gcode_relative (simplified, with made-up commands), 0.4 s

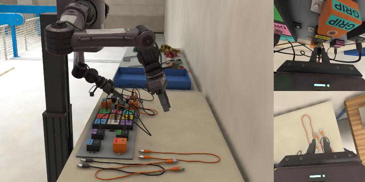R 441 -418 251, 37 -6 -93, -17 -99 0, 25. L 199 198 76, 75 21 -62, -26 97 1, 14. Base. Camera 385 -1541 670, -5 95 -31, 100 6 2

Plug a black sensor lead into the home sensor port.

T2 G91 G1 X-1.3 Y1.7 Z-11.5 A0.7 B-1.9 C0.0 S0.0
